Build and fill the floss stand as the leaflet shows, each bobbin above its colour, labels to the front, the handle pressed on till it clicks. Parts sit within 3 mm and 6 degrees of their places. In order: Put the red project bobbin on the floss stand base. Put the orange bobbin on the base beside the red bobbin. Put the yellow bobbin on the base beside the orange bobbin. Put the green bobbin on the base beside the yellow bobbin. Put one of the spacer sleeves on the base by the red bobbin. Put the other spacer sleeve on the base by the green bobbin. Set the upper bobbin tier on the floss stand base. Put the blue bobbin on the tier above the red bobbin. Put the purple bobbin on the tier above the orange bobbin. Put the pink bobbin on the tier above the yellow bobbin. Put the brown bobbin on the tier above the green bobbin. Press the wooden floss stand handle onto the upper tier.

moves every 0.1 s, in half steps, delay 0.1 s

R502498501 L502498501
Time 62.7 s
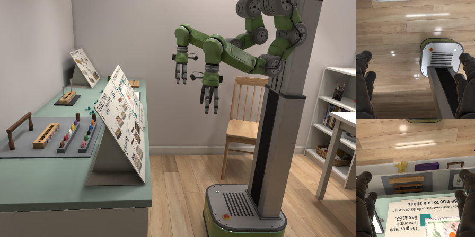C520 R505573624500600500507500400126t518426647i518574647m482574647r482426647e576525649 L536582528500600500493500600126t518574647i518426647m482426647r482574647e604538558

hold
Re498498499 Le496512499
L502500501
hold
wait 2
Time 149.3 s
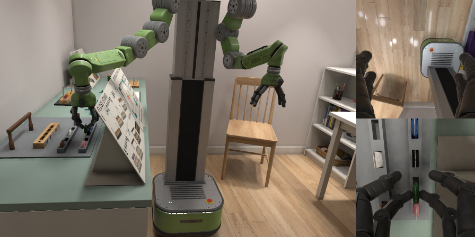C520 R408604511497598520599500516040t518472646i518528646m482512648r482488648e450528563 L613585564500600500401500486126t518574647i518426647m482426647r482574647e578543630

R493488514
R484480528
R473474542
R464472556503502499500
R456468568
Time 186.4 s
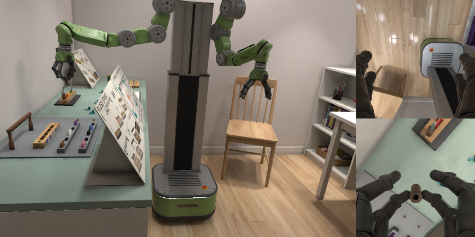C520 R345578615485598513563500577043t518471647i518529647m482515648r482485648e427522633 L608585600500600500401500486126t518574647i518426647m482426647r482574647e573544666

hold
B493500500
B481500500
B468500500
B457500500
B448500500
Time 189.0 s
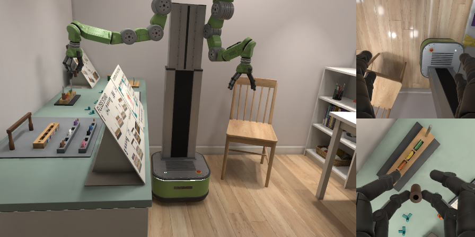C520 R337576667484598513562499579043t518471647i518529647m482515648r482485648e419521685 L600585652500600500401500486126t518574647i518426647m482426647r482574647e566544718

R475486539500480500500
R469488545499476502500
R465492550499474502500
R463496553500472500500
R460496554500470500500
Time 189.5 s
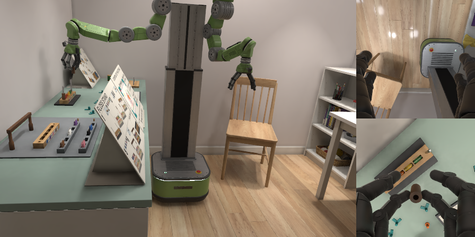C520 R329574678482598510545499590043t518471647i518529647m482515648r482485648e414518691 L600585652500600500401500486126t518574647i518426647m482426647r482574647e566544718

R465500550499472502500
R470502543499478502500
R475506537499482502500
R481506531499484502500
R488508521500488500500
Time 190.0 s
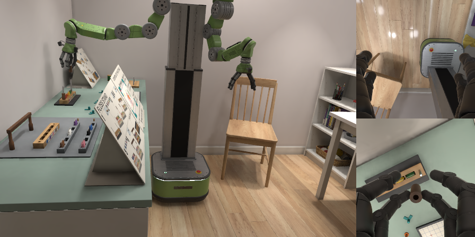C520 R320575690480598505524500597043t518471647i518529647m482515648r482485648e408516696 L600585652500600500401500486126t518574647i518426647m482426647r482574647e566544718

R491510514502494501500
hold
R501500503499498502500
hold
hold
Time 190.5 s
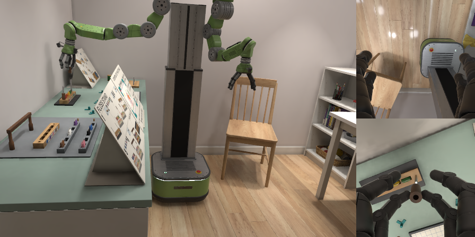C520 R318577692480598504519500598043t518471647i518529647m482515648r482485648e407516697 L600585652500600500401500486126t518574647i518426647m482426647r482574647e566544718

R502498501
R502508501e498508499 L502510501e500510500
R502524501e498522499 L502526501e500526500
R502536501e498536499 L502538501e499538502
R502534501e498538499 L502536501e500538500
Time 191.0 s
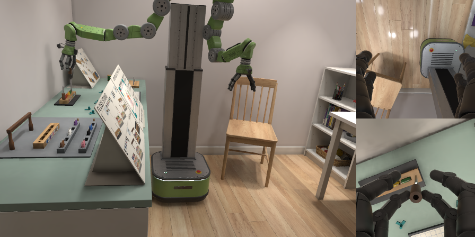C520 R318580692480598504519500598043t518471647i518529647m482515648r482485648e407518697 L600588652500600500401500486126t518574647i518426647m482426647r482574647e566547718

R502524501e498528499 L502526501e500528500
hold
hold
hold
hold
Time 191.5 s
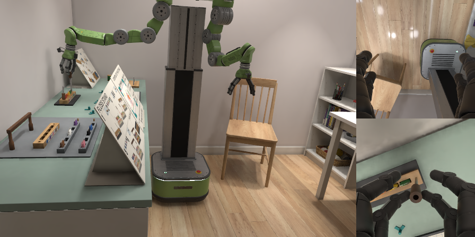C520 R318585692480598504519500598043t518471647i518529647m482515648r482485648e407524697 L600593652500600500401500486126t518574647i518426647m482426647r482574647e566553718

hold
R504506502500502500500
R503512504499504497500
R503516504
R503518504
R504528502
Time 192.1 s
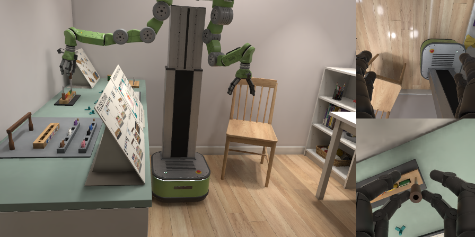C520 R318588692481598504521500598043t518471647i518529647m482515648r482485648e407524697 L600593652500600500401500486126t518574647i518426647m482426647r482574647e566553718

R502536501
R503546499
R502550501
R504552502
R504548502
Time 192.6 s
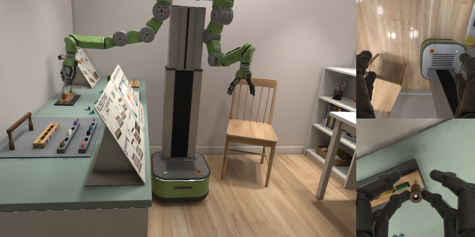C520 R318600692481598504521500598043t518471647i518529647m482515648r482485648e406528697 L600593652500600500401500486126t518574647i518426647m482426647r482574647e566553718

R502538501
R502528501
R502516501
R504510502
R502504501
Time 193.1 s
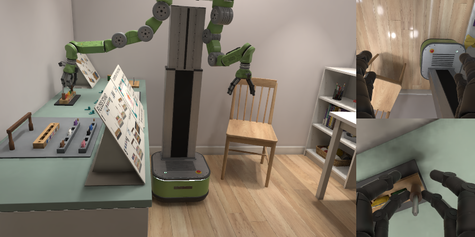C520 R318609692481598504521500598043t518471647i518529647m482515648r482485648e405529697 L600593652500600500401500486126t518574647i518426647m482426647r482574647e566553718

hold
hold
hold
Rm500493498r500508498
Rm500499500r500501500
Rt500499500i500501500m500501500r500499500
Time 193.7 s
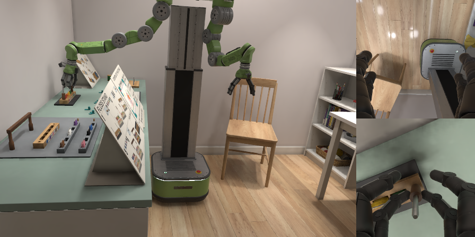C520 R318609692481598504521500598043t518471647i518529647m482516648r482484648e405529697 L600593652500600500401500486126t518574647i518426647m482426647r482574647e566553718

Rt500498500i500502500m500502500r500498500
Rt500497500i500503500m500502499r500498499
Rt500496500i500504500m500503499r500497499
Rm500503500r500497500
Rt500500499i500501500m500506500r500494500
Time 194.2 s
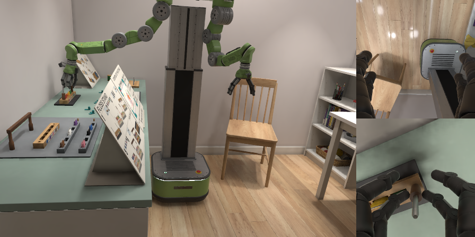C520 R318609692481598504521500598049t518467647i518532647m482519648r482481648e405529697 L600593652500600500401500486126t518574647i518426647m482426647r482574647e566553718

R502494501t500499500i500501500m500512499r500488499
R502482501t500496500i500505500m500516499r500484499
R505470498500502500500t500497500i500504500m500512499r500488499
R510458494500508500500i500502500
R513448486500514500500
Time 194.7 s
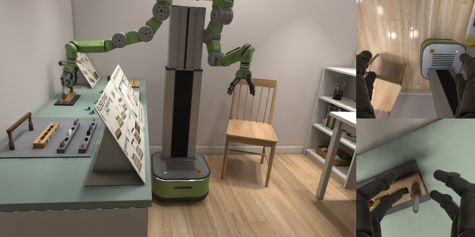C520 R318605692481598504522500598057t518464646i518537646m482534647r482466647e407529696 L600593652500600500401500486126t518574647i518426647m482426647r482574647e566553718

R518444477498522499500i500499500
R520444472499528497500
R524444469499532497500
R525448467499534497500
R527452467499534497500
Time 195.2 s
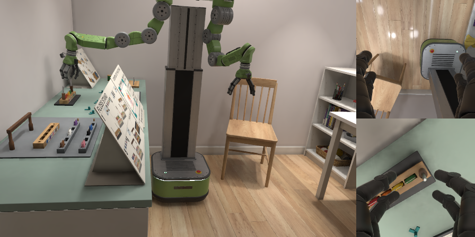C520 R323590685483598507544501590056t518464646i518536647m482535647r482465647e411528693 L600593652500600500401500486126t518574647i518426647m482426647r482574647e566553718

R527454467497534496500
R526458468497534496500
R524462469499532497500
R522468473499530497500
R518474476499526497500
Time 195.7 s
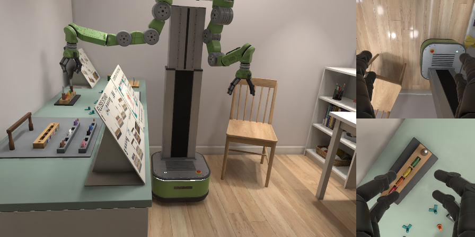C520 R330579677487599511569501572056t518464646i518536647m482535647r482465647e413525688 L600594652500600500401500486126t518574647i518426647m482426647r482574647e566553718

R516482481499520497500
R514486485498516499500
R511494492498512499500
R507500495500508500500
hold
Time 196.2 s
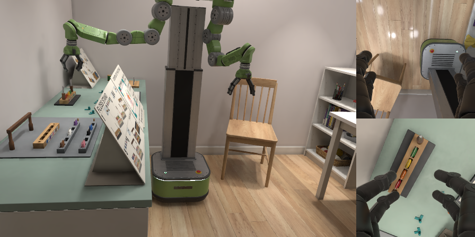C520 R333576672490599511580501560056t518464646i518536647m482535647r482465647e413524686 L600594652500600500401500486126t518574647i518426647m482426647r482574647e566553718

hold
hold
hold
B504500500
B510500500
B516500500
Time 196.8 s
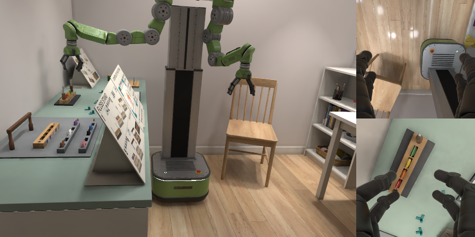C520 R333576672490599512580501559056t518464646i518536647m482535647r482465647e413524686 L600593652500600500401500486126t518574647i518426647m482426647r482574647e566553717

B522500500
B528500500
B533500500
B538500500
B543500500
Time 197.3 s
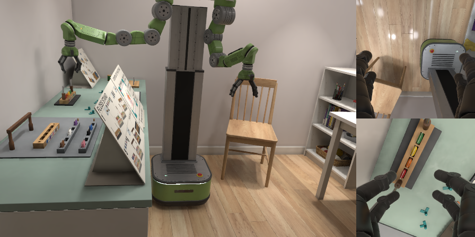C520 R335576657490599512580501559056t518464646i518536647m482535647r482465647e416524669 L602593637500600500401500486126t518574647i518426647m482426647r482574647e569553700

B547500500
B551500500
B555500500
B558501500
B560501500
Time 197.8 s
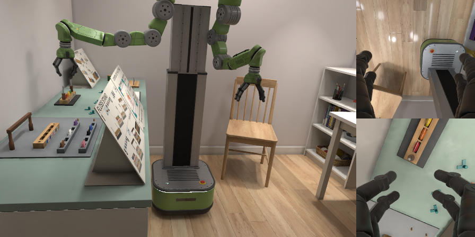C520 R338576634490599512580501559056t518464646i518536647m482535647r482465647e418524647 L606593614500600500401500486126t518574647i518426647m482426647r482574647e572553679

B562500500
B564500500
R502498501 B564500500
B564500500
B564500500
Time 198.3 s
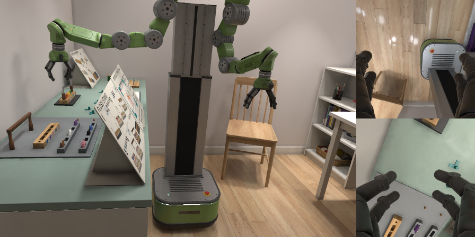C520 R344576597490599512580501559056t518464646i518536647m482535647r482465647e424524607 L611594577500600500401500486126t518574647i518426647m482426647r482574647e577553639

B562500500
B560500500
B559500500
B556500500
B552500500
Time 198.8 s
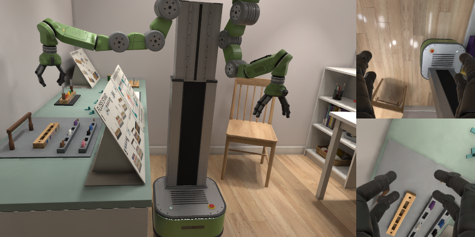C520 R348576564490599512580501559056t518464646i518536647m482535647r482465647e429524576 L615594544500600500401500486126t518574647i518426647m482426647r482574647e582553607

B548500500
R502498505498500499500 B544500500
B540500500
B535501500
B530501500
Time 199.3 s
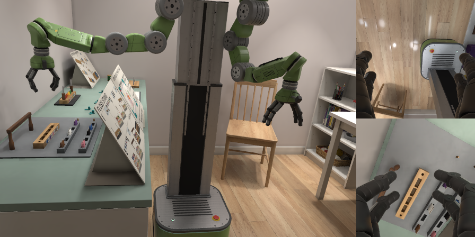C520 R352576540490599511580501559056t518464646i518536647m482535647r482465647e432524553 L618594520500600500401500486126t518574647i518426647m482426647r482574647e585553584

B524500500
B518499500
R500498504 B512500500
hold
hold
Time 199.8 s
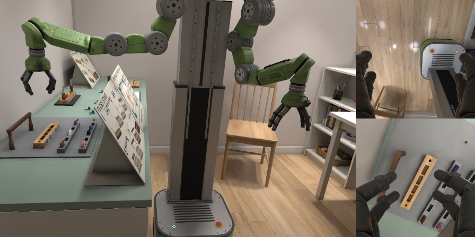C520 R353577529490599512580501559056t518464646i518536647m482535647r482465647e433524544 L620594510500600500401500486126t518574647i518426647m482426647r482574647e586553576

hold
L503500504
hold
hold
hold
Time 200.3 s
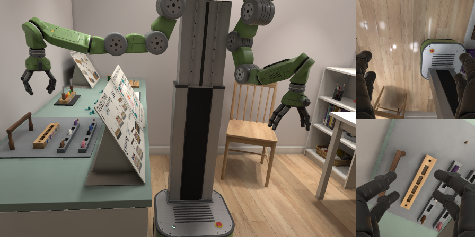C520 R353576530490599511580501559056t518464646i518536647m482535647r482465647e433524545 L620594511500600500401500486126t518574647i518426647m482426647r482574647e586553576

hold
hold
R504504500500504500500
R509512495500508500500
R511524490500514500500
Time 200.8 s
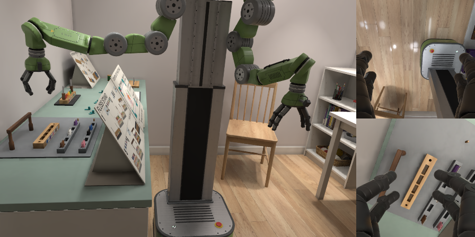C520 R353577530491599512582501558056t518464646i518536647m482535647r482465647e433525544 L620594510500600500401500486126t518574647i518426647m482426647r482574647e586553576

R514538485498518499500
R518552482498522499500
R519562480498526499500
R520572476498528499500
R523574476498528499500
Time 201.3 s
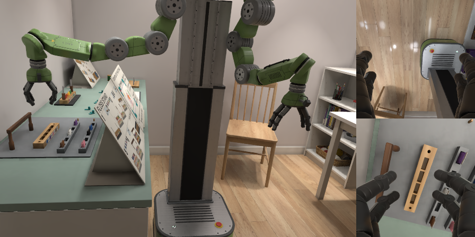C520 R357591525494599512591500541056t518464646i518536647m482535647r482465647e434531542 L620594510500600500401500486126t518574647i518426647m482426647r482574647e586553576

R522570477498526499500
R519564480498524499500
R514552485497520501500
R511544490499516502500
R510530494499510502500
